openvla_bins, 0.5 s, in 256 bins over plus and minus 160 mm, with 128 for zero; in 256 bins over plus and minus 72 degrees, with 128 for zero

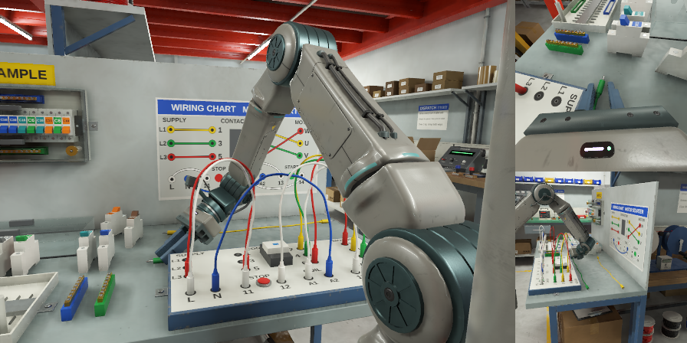R -199 179 670, -67 62 -40, -58 -12 80, 24. Base. Camera 292, 2 -99 -14

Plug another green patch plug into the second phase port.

128 124 127 128 128 128 1 128 128 128
